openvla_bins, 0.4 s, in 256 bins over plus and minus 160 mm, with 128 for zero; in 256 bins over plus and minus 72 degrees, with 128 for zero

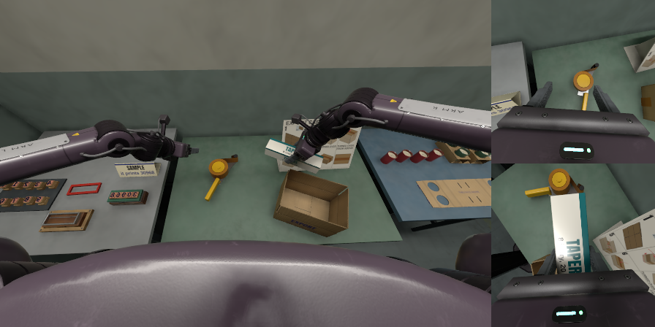R 177 -35 639, -34 36 87, 44 -76 48, 55. L -239 -62 658, 16 -7 98, 96 23 -14, 81. Base. Camera 845, 1 -53 -85

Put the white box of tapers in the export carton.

134 130 127 128 127 128 120 135 128 125 128 127 128 187 98 84 110
